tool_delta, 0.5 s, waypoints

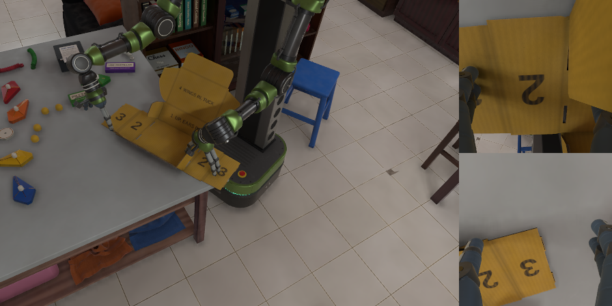R -419 1084 1033, -7 100 6, -74 -9 66, 126, tips 0 -74 146, 12 73 147, -12 73 146. L -4 1119 870, 0 100 -1, -78 1 63, 126, tips 0 76 145, 12 -75 147, -12 -75 146. Base. Camera 1886, 7 77 63, 100 -9 0

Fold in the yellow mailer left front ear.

R437454495500501490500t500492496i500500500m500500500 L499501503501500500500t500500500i500503500m500503501 B500500500
